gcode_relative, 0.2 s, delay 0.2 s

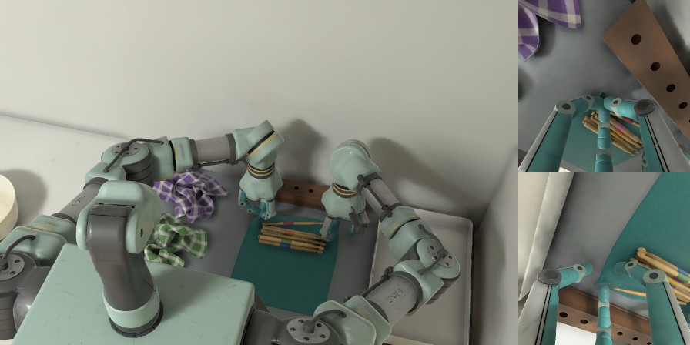R 554 -227 26, 0 0 -100, 1 100 0, 37, tips 0 -27 146, 23 13 146, -23 13 146. L 558 -41 32, 0 0 -100, 97 -25 0, 0, tips 0 8 143, 6 -4 142, -7 -3 143. Camera -302 -239 1205, 63 15 -76, 24 -97 0

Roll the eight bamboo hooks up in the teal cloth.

T1 G91 G1 X0.5 Y0.1 Z-1.4 A0.0 B0.0 C0.0 S40.2
T2 G91 G1 X0.0 Y0.0 Z0.0 A0.0 B0.0 C0.0 S14.6
